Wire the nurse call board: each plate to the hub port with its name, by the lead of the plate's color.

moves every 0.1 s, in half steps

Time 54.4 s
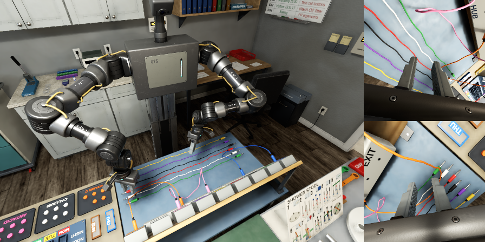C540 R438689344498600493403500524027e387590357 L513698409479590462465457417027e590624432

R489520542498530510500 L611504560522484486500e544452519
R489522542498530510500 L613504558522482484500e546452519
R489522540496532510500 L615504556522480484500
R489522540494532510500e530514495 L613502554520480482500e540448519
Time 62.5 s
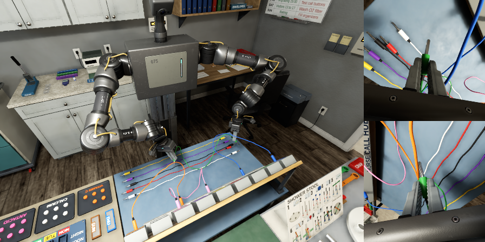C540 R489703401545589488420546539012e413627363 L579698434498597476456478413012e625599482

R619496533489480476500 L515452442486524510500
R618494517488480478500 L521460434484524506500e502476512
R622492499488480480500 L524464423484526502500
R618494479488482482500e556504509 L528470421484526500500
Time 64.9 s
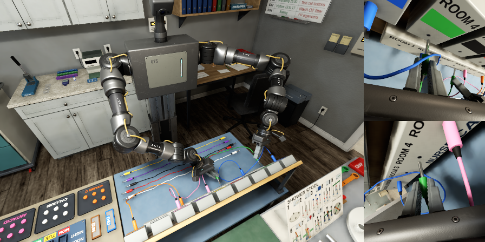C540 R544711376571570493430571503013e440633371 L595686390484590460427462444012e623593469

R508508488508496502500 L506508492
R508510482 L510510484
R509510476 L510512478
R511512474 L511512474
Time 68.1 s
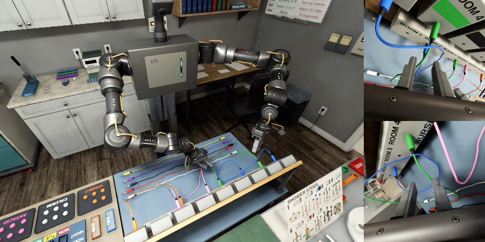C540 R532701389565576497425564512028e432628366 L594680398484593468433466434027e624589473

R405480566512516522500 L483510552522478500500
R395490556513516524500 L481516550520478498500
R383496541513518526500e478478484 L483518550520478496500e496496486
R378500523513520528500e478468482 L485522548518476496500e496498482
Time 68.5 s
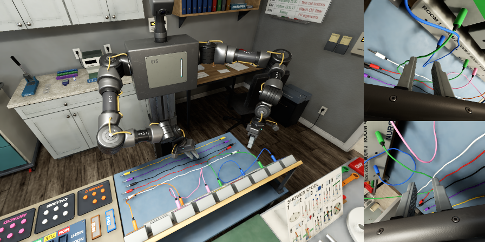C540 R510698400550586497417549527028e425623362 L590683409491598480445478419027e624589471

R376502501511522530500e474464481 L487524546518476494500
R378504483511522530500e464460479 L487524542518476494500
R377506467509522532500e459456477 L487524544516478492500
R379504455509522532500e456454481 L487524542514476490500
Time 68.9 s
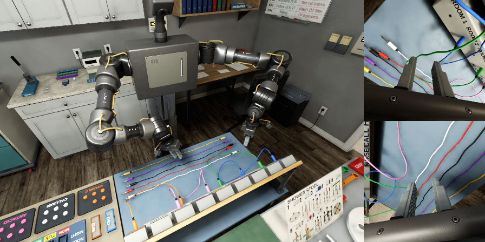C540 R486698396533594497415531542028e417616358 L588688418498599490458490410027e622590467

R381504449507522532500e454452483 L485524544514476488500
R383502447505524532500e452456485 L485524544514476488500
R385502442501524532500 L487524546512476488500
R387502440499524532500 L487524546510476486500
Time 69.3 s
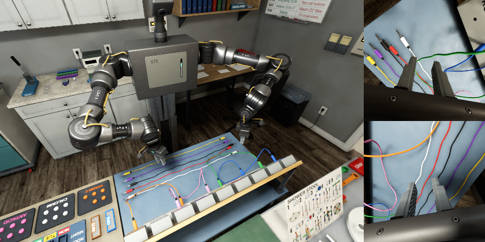C540 R466698387515599495417515554028e409610356 L586692425506600498472499404027e621592462

R389502438497526530500e462458493 L489526546508476484500
R389502434495528528500e466448493 L489528546506476482500
R392502430491528526500e466456495 L491532542502476482500
R396504426491526526500e466474501 L493538540500478482500
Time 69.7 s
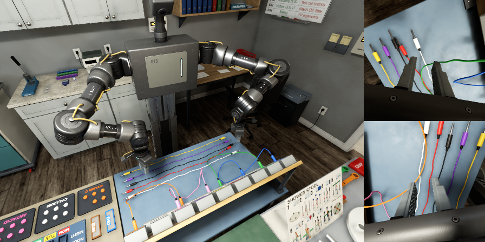C540 R445699375496599491427503568028e401601355 L583698434517598503488505401027e617597456

R406518430489528524500e472494503 L501544534498478482500
R419538438486530522500 L509548524496478482500
R439550457486528520500 L512544514494480484500
R463544477488522516500 L512534508492484488500
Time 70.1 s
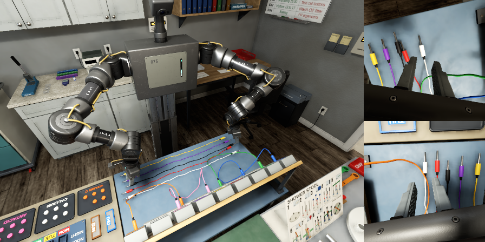C540 R429705363479597486441499581028e398603356 L584706439528596504503503400027e613606451

R484530490492514510500 L508520504
L504508502496496496500
hold
R500500502 L498498500500500500500
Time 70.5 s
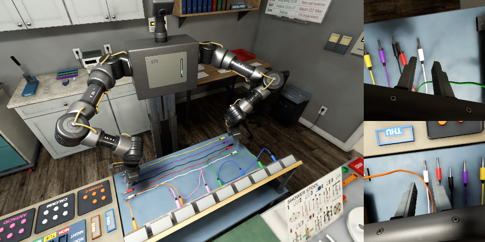C540 R427709361473595484446499584028e400606356 L585709440531595502508500400027e612608450

L498498500
hold
hold
hold
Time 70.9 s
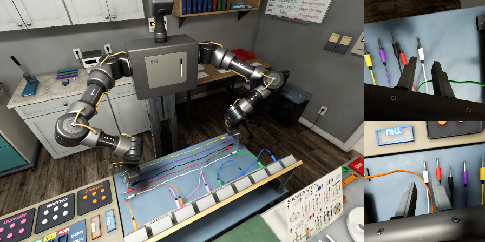C540 R427709361473595484446499584028e401606356 L585709440531595502507500400027e612608450

R502498500
hold
hold
hold
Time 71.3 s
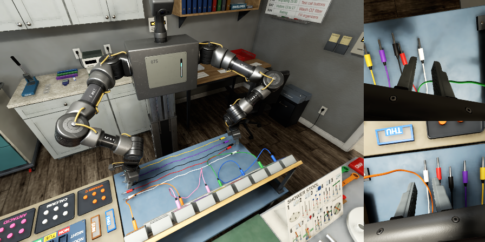C540 R427709361473595484446499584028e401606356 L585709440531595502507500400027e612608450

R480498494502500496500 L502508500500500498500
R456498489504502494500 L504518502
R426502480506504490500 L506528502500500496500
R411514474506504488500 L506534500500500494500
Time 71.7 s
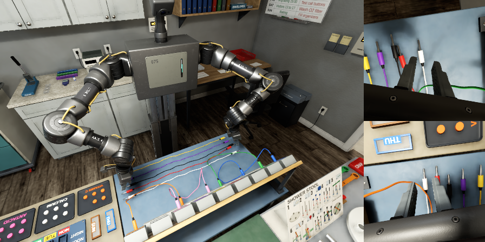C540 R418709359477597487447499585028e390604358 L586713440533595502508500400027e611610450

R427544476504504490500e413508530 L506538500500500494500
R460576483e470534519 L506538502502500494500
R492594488500502500500 L508540500502500492500
R508594492498504502500 L508542500500500492500
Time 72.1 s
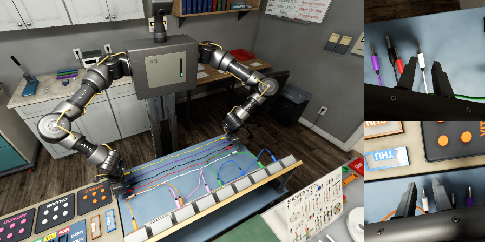C540 R410724355480597489449500586028e380610362 L587720440537593503508501400027e608616449

R516582496496504504500 L506540500500500490500
R516568500496504504500 L502534500500500486500
R522548504494502506500 L498530500502500484500
R528534509494502508500 L496526500502500484500
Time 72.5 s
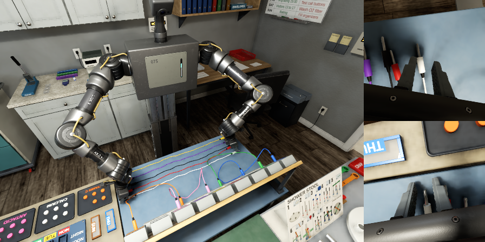C540 R414736355476596486451500587028e389621363 L588727440546589504508500400027e602623445

R538520513492498514500 L496524500502500486500e457530471
R540510515488496520500 L496524500500500486500e455530471
R538502515485490526500 L498522500500500486500
R532498513481486528500 L498522500502500484500
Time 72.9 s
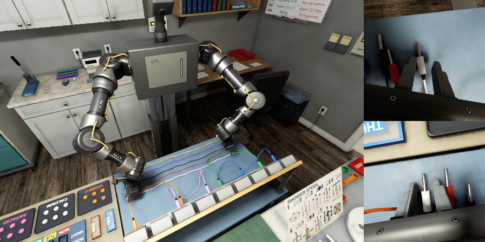C540 R421738358464591478448500585028e404628363 L587732440554584504508500400027e594630440

R528496511481480528500e602534516 L496520500502500486500
R522498510483476524500e590532520 L496518500500500486500
R520498508484470520500 L500518502500500488500
R516498506486468516500 L500518500500500488500
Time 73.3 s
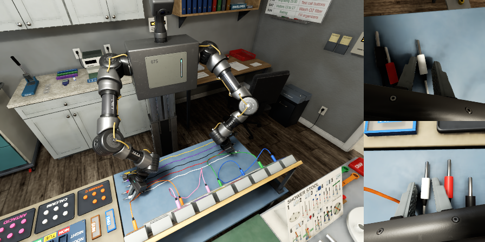C540 R426738360456581461434501575028e422634367 L587736440561579505508500400027e586636437

R512498504490474512500 L500514500502500490500
R508500502492480508500 L498510500
L498504500500500496500
R500500500498496502500
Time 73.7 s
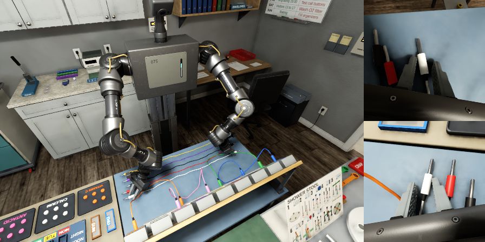C540 R427737360458577452425500566028e427637370 L587737440564576505508500400027e582639436

hold
hold
hold
hold
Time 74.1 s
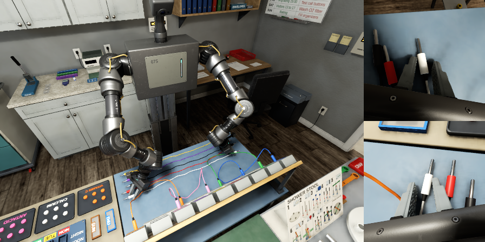C540 R427737360457576452425500566028e427637370 L587737440564576505508500400027e581639436

hold
R498502502
hold
R498500500
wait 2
R498500500500500500473 L500500500500500500473
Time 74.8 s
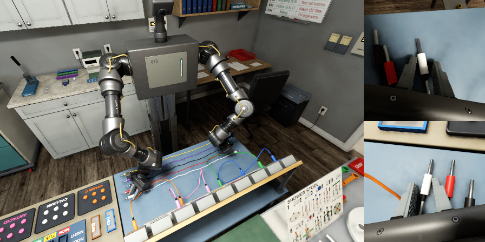C540 R427738360457577452425500566028e427637370 L587737440564576505508500400027e581639436

hold
R500500500
hold
hold
hold
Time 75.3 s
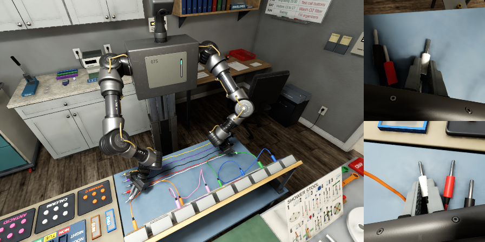C540 R427737360457577452425500566012e427637370 L587737440564576505508500400013e581639436

R500494500500498498500 L498490500500502506500
R502484502502496496500 L494474498498504514500e528458487
R504476502506494492500 L482456494496506522500e546434485
R506476502512490488500 L466446491497506532500e558424497
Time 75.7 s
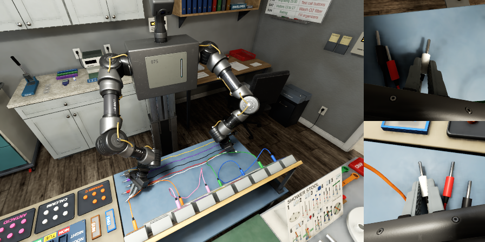C540 R427734360462579452423501564012e425635368 L585732439556583502505499400013e586633434

R506476500516488484500 L450442487497506538500
R506478500518486480500 L436442481495506542500
R508478500516488480500e413458476 L424444480491506542500e561450535
R510480498516488478500e404468488 L417446478491506542500
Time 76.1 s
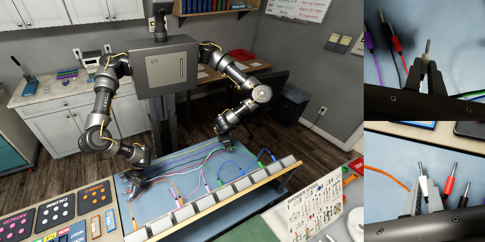C540 R429730360476588459418504558012e412626362 L572721436532595496501496400013e598620438

R514480494516488478500e398474496 L412446478489504542500
R514480492514488478500e402470498 L407444474487502542500
R516480494513488476500 L403446472487500540500
R516480494511488476500 L399446464485500540500
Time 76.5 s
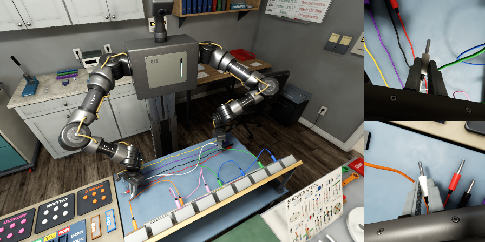C540 R432726359493594466415512552012e394620362 L554710430505599488502488401013e605614443

R518480492511488476500 L393450458483500538500
R518482492511488476500 L389452452479498536500
R518482492509490474500 L387458446477496535500e488518494
R518482492507490472500 L389464440475496531500e482528490
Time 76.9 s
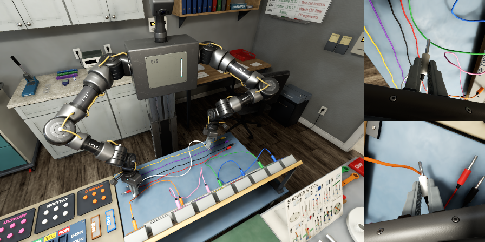C540 R435723357511596473415523547012e382615363 L532701421482595474508475404013e605615444

R518482492507490472500 L389470436473498527500e472540487
R518482490505490474500 L391474434470498523500e464552487
R520482490505490474500 L390476430468496521500e458560487
R520482490503490472500 L392478430468496517500e454568491
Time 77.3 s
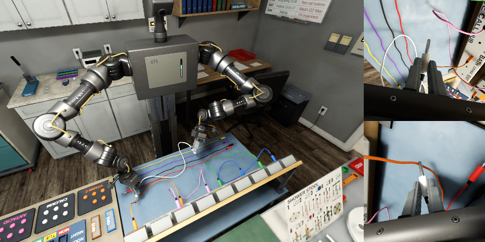C540 R439719355529593478417536542012e372612366 L511696408470584456515458410013e599623440

R520482490501490472500 L392478430466498515500e446574499
R520482490501490472500 L390478430466500511500e440582505
R520482490499490472500 L394478428464500509500e436580505
R518482488499490472500 L398478426466500507500e428570496
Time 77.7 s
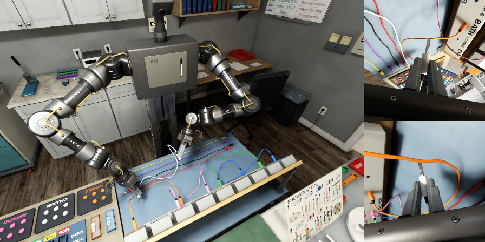C540 R443716353548586481422551537012e365612370 L490691394464570438518441422013e587637439

R520482488497490474500 L408476418466500505500e424548480
R520482484497490474500 L414474410466502505500e419526464
R522482486497490474500 L424476402466502503500e421508456
R522482484497490472500 L434476393466504501500e425498454
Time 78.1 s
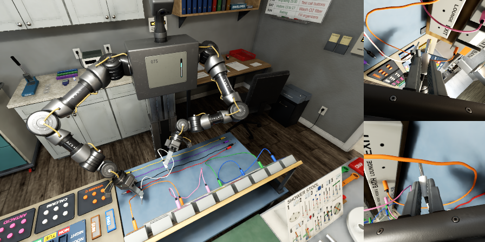C540 R447712350563576484430565531012e362613372 L474686376462554425519426436013e572643433

R524482481495490472500 L446476387468504501500e431490455
R522484482495490474500 L457478381470504501500e437484457
R524484477493488474500 L465482381474506499500
R525486475495488474500 L473486379476506499500
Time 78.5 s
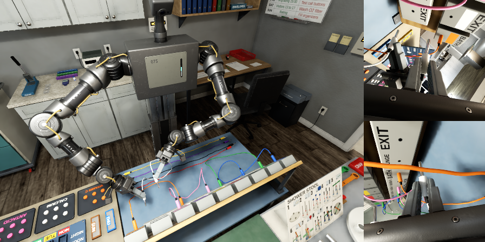C540 R451709346577563487441577523012e362616374 L466682353459539418517415451013e560641425

R529492465495490476500 L487496380478506498500
R533500455496492482500 L503512380482504498500
R531508453496494488500 L518524400488504498500e454494485
R525514461 L524526425494502500500e464496489
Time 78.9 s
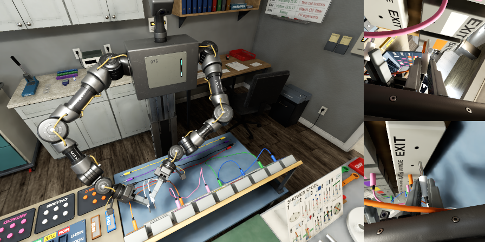C540 R457709338584553490449584518012e368621372 L467684332457530415515410460013e549639421

R515512474 L521522456e478498494
R508506488 L512512482
hold
hold
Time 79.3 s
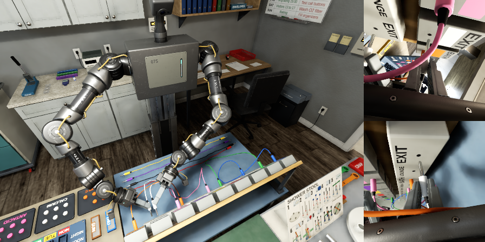C540 R459711336584553490449584518012e371623371 L469686328457530415515410460013e547639420

R500498500
hold
hold
hold
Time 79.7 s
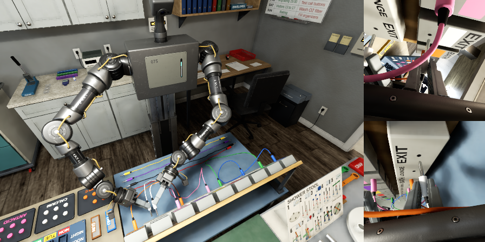C540 R459711335584553490449584518012e371623371 L469686328457530415515410460013e547639420

R502498500
hold
hold
hold
R502502496 L502502498
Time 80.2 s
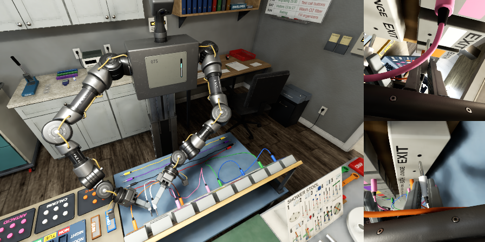C540 R459711335584553490449584518012e371623371 L469686328457530415515410460013e547639420

R506506490502500500500 L504504496
R508508484 L508506490
R512510480502500502500 L510508482
R512512478 L512512478
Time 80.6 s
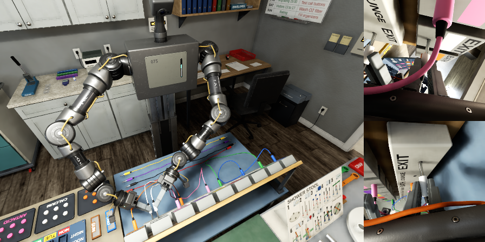C540 R461712332584554491449584519013e374625370 L470688325456530415516410460013e546639420

R513512476 L513514476
R513512474 L515514474
R513514472 L515514474502500500500
R515516468 L517516468
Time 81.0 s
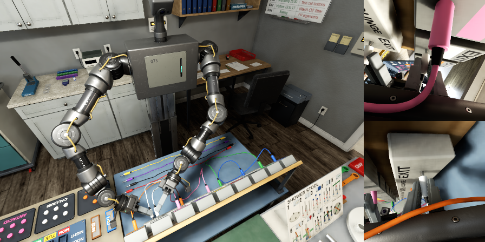C540 R462714329584554491449584519012e379627370 L472690322456530415515410460013e542640420

R517518464 L519520462
R519520462500502500500 L523522457
R517516468 L519520466
R515514470 L519518470
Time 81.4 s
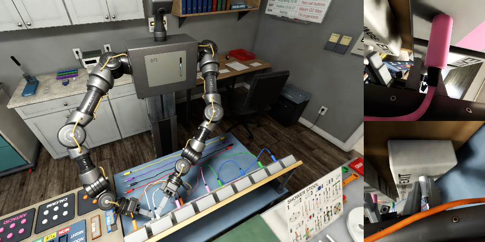C540 R463715327584553492449584519012e384630370 L473691319454529416515410460013e538640420

L521518468
R513512474500502500500 L517514476
R508506486 L512508488
R504502494500502500500 L508504498502496500500
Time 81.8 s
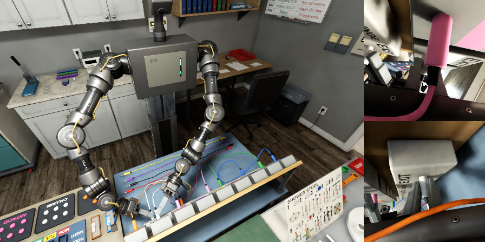C540 R463715327585553493449584519012e384630369 L473691319455530416515410460013e539640420

R502500498 L506500502
R502498500 L506500504
R502498500 L504500504
hold
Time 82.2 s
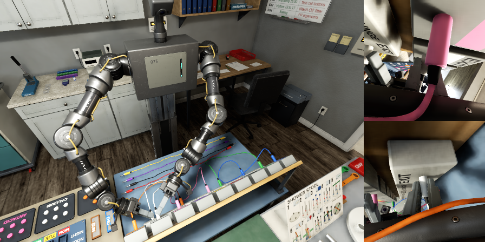C540 R463715327585553493449584519012e381629369 L473691319455530416516410460013e541640420

hold
L502498502500500500500 B500500500
hold
hold
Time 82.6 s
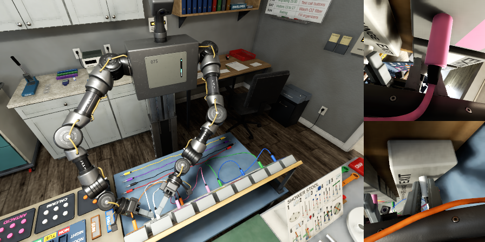C540 R463715327584553493449584519012e381629369 L473691319455530416516410460013e541640420

hold
L502500500
hold
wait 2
R502498498500500500515 L500500500500500500514
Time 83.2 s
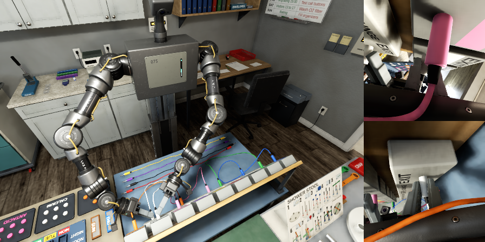C540 R463715327584553493449584519012e381629369 L473691319455530416516410460013e541640420

hold
hold
hold
R496498504 L500498506
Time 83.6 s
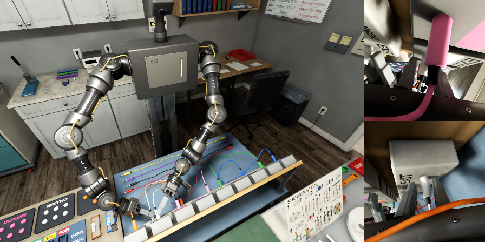C540 R464715326584553493449584519027e382628369 L473691319455530416516410460027e541640420

R484488514 L501488528
R471478529 L499478554
R463468543502504504500 L494466582506500502500
R461466553506508510500 L488462600510502502500
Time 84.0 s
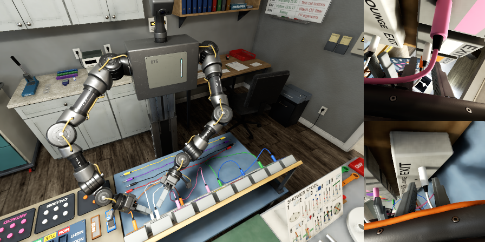C540 R459712331584554492449583520027e374624370 L472687328455531416516410459027e550640421

R463466553510512516500 L492470612516504504500e578490516
R469472549512514520500 L501486618522504504500e572492520
R475476543515516524500 L511500620526502503500e571498526
R477480541515516526500 L519506618528502503500e565502531
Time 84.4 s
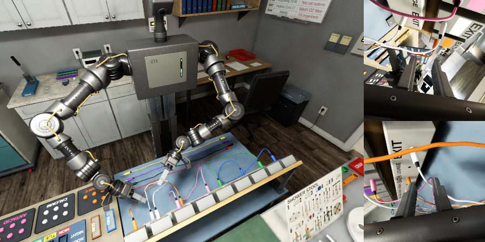C540 R452706341576565489441574531027e363614372 L472683351453541421517417447027e565639426

R477482539515518526500 L527514619530502503500e565502535
R477484539513518524500 L531514617530502503500e561498535
R477488541513516524500 L539520617532500501500e561494533
R477490539513516526500 L546520613536498499500
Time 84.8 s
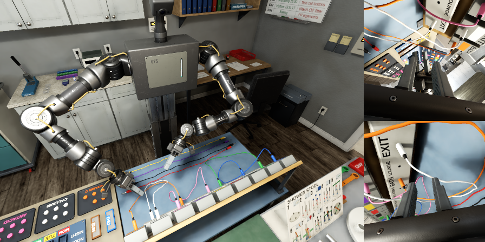C540 R448702348562577486434561545027e359607372 L478686374452554431519430431027e577639432

R477494539513516526500 L558522607538498497500
R479494536513518526500 L566522601538496497500
R477498539511516526500 L576524594538494495500e554452511
R477498539511516528500 L584526592540494493500e550438501
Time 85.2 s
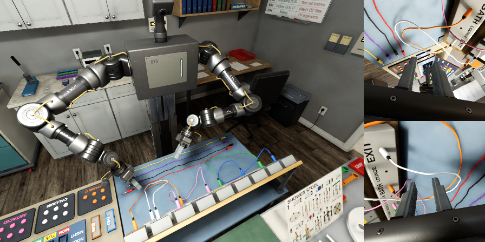C540 R442701357544589487431543558027e361603370 L492690396455572447520450415027e591630437

R477502541509516528500 L590526586542492491500
R477504539509518528500e539488473 L592528582542490489500
R477508541507518528500e547492471 L594524578540490485500
R475506539507518526500e549492473 L594526578538488483500
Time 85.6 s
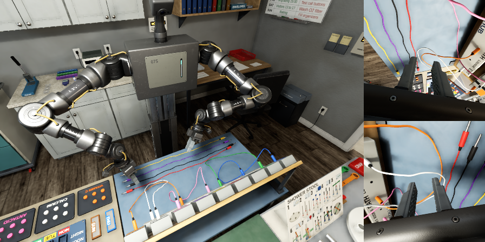C540 R438702363528595487432529567027e366601366 L507694410462585463522469407027e597622438

R475508543505518526500e555496471 L594524578538488481500
R473508543505518528500 L592524578538486479500
R473510545503520528500 L592524578536486477500
R473510543503520526500 L592524578533486475500
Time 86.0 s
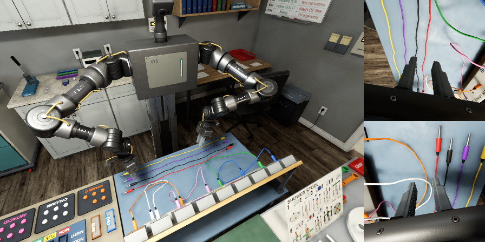C540 R433703371509599487437515576027e378601361 L524698425476595481528488405027e601613438

R473510547501520526500 L594524582531486473500
R471510549501520526500 L592524584529484471500e504480494
R469510551499522526500 L590524590527484469500e498490492
R467512553497522526500 L586524592525486469500e494500492
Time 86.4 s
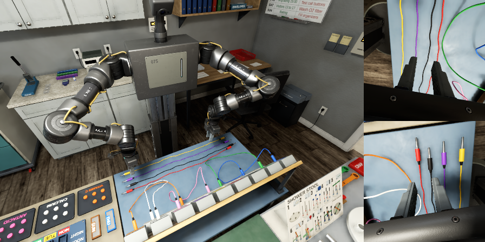C540 R426706382488598487448505585027e398606356 L544703444496600501537502407027e603610438

R465512557497524526500 L582524596523486467500e488514490
R463512561495524524500e610530498 L582526598521486468500e486522492
R459516563494524522500e610530506 L578528598517488468500
R455524565494524522500 L576532596515490468500
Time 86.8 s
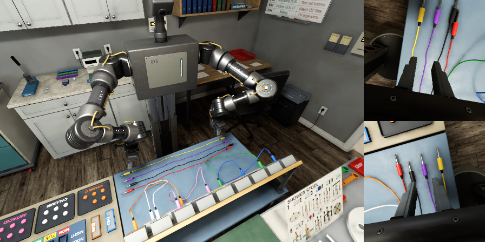C540 R420708392473595487459501591027e414610356 L557707461513598513545505411027e601613438

R453538559496524520500 L572542588513490468500
R455552545496520518500 L566552575511490468500
R464554523496514512500 L547554549507494472500
R476544505498508506500 L527546525504496478500
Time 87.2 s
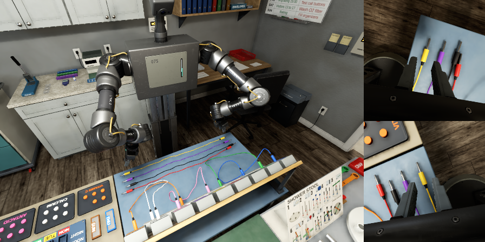C540 R412717401460591489472500596027e421622361 L570716476532592521551502414027e597625440

R490524496500504502500 L512528506502498488500
hold
hold
L500500502
